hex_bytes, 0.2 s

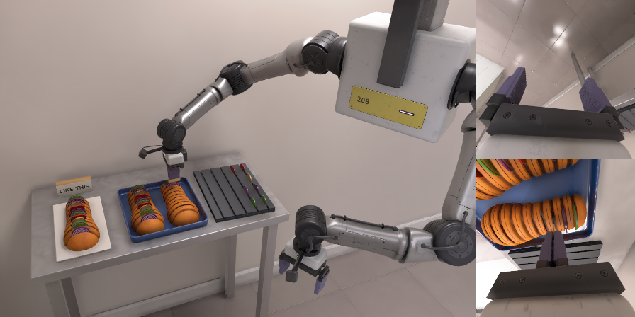R -200 815 1220, 0 100 0, -36 0 93, 2. L 195 811 755, 0 100 0, -79 0 62, 94. Camera 917, 2 52 85, 100 -4 0

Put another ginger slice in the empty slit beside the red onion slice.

8167FC8278008027D7F7B8007FE8008008007FF000
